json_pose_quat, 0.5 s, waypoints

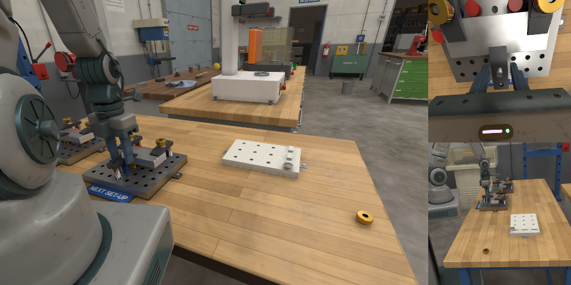R 368 74 73, 0 0 -100, -26 -97 0, 37. Base. Camera -71 -238 342, 89 13 -44, 13 -99 -3
{"arm": {"position": [0.368, 0.074, 0.073], "rotation": [0.001, 0.992, -0.130, 0.002], "gripper": 0.037}, "base": [0.000, 0.000, 0.000]}

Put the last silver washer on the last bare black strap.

{"arm": {"position": [0.368, 0.069, 0.113], "rotation": [0.001, 0.991, -0.132, 0.003]}}
